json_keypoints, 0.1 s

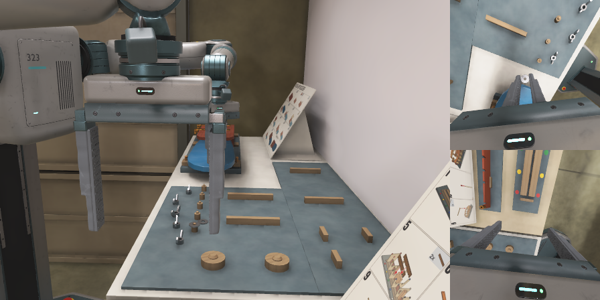R 641 -420 176, 0 0 -100, -96 -28 0, 128. L 507 193 77, 1 -1 -100, -70 -72 0, 22. Base. Camera 837 -777 360, -29 93 -24, 95 30 2
{"right": {"points": [640.9, -420.0, 295.6, 712.3, -399.6, 175.8, 570.2, -440.3, 175.4]}, "left": {"points": [506.1, 194.3, 196.7, 492.4, 178.2, 76.7, 522.0, 208.6, 76.8]}, "base": [0.0, 0.0, 0.000]}

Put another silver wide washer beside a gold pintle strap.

{"right": {"points": [641.1, -419.5, 296.3, 712.5, -399.3, 176.5, 570.4, -440.0, 176.1]}, "left": {"points": [488.7, 268.1, 200.7, 482.3, 260.7, 80.6, 496.6, 275.3, 80.7]}, "base": [-0.1, 0.0, 0.000]}
